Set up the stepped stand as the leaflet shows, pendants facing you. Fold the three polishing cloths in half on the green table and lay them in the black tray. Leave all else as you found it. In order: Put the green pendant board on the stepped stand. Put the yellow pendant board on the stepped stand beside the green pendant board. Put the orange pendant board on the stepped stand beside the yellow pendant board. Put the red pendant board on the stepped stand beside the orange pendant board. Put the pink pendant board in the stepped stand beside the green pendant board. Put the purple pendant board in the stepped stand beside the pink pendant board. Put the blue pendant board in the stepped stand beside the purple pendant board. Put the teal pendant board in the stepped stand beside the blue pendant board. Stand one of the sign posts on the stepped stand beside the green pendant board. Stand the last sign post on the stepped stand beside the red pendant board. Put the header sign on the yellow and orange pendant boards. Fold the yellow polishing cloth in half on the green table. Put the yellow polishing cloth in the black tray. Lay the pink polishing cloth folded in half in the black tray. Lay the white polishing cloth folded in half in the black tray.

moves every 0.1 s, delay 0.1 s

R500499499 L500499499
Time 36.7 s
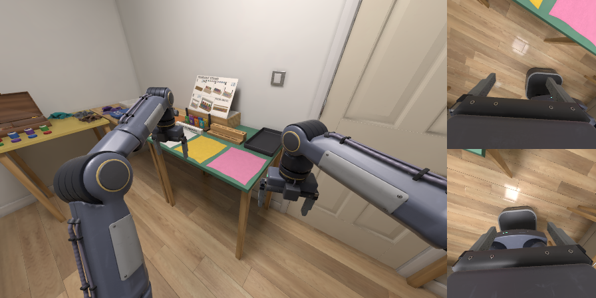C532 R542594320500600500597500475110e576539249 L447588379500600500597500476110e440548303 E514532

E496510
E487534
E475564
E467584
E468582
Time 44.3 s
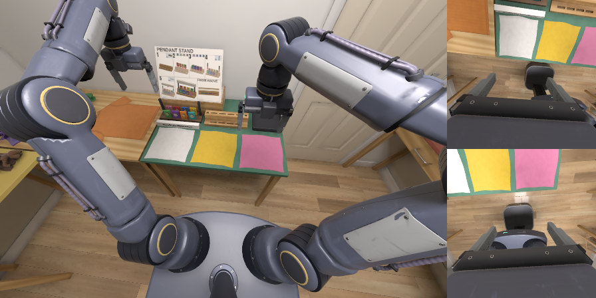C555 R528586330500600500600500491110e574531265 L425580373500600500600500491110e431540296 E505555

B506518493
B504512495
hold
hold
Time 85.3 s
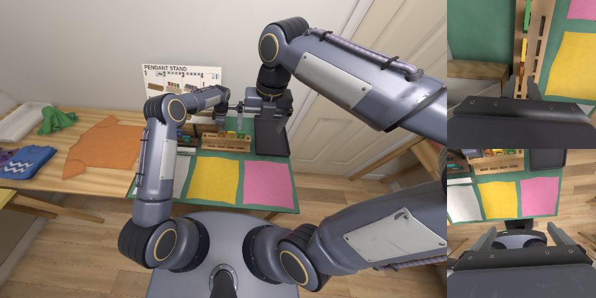C555 R527586330500600500600500491110e572531265 L497657395500600500491500400024e459570332 E505555

L458488504502500500500
L451496505
L446499506501500500500
L447499506502500499500
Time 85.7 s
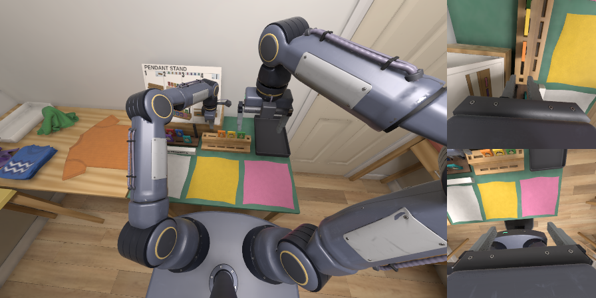C555 R527586330500600500600500491110e572531265 L484652397500600502491502400024e449565330 E505555

L448499506
L449499506502500500500
L447500506
L448499505502500500503
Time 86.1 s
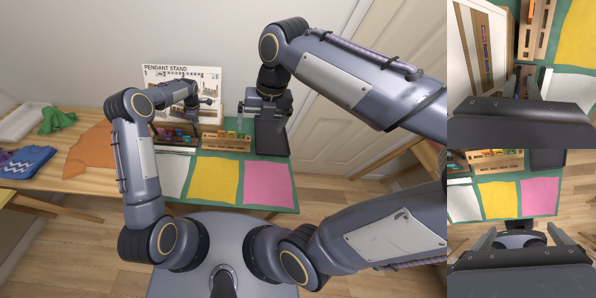C555 R527586330500600500600500491110e572531265 L460651400501600504491504401024e438564328 E505555

L448499505
L448499506502500500500
L449500506
L451501506502500500500
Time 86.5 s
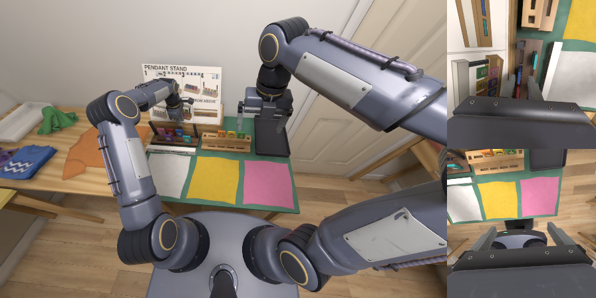C555 R527586330500600500600500491110e572531265 L438652403501600507491507401027e428566326 E505555

L457507504
L467514503
L480523502501500501500
L491528501
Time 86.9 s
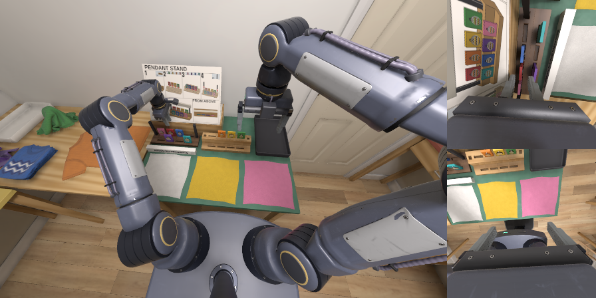C555 R528586330500600500600500491110e572531265 L420655405502600508491508401027e421571326 E505555

L498528499
L500525499
L501520499
L501515499
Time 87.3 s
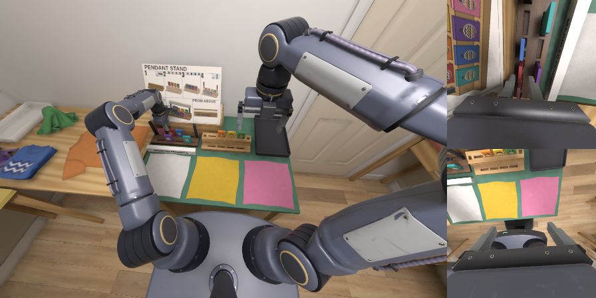C555 R528586330500600500600500491110e572531265 L417666406501600509491509401027e419577329 E505555

L500511498
L500509499
hold
L501501499
